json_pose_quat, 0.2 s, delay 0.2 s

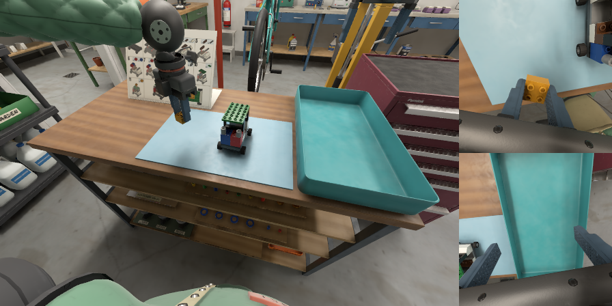R 737 -304 296, 0 0 -100, 0 -100 0, 110. L 550 194 134, 0 0 -100, -55 -83 0, 31. Camera 141 9 416, 69 8 -72, 11 -99 0
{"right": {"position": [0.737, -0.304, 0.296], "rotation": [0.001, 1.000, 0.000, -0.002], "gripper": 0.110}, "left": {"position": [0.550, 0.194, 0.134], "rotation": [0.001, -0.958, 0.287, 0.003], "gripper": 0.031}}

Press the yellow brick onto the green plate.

{"right": {"position": [0.735, -0.304, 0.297], "rotation": [0.001, 1.000, -0.001, -0.001]}, "left": {"position": [0.576, 0.095, 0.169], "rotation": [-0.001, -0.986, 0.165, 0.000], "gripper": 0.021}}
